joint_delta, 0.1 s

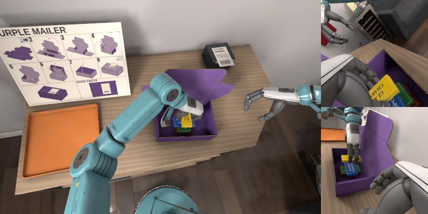R joints 41 41 -7 98 85 -98 -7, 461 -261 162, -29 31 -91, 72 69 0, 42, tips 16 18 124, 21 75 125, 4 75 125. L joints 62 10 -51 84 71 -82 -35, 477 -32 96, 0 0 -100, 2 100 0, 35, tips 15 -20 124, 22 -69 125, 4 -70 126. Torso joints 320. Base. Camera 261 140 694, 40 -11 -91, -8 -99 8

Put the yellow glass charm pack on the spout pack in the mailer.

R500500500500500500500499t500500500i500500500m500500500 L476501490482488526473485t501489498i500507498m500504499 B500500500
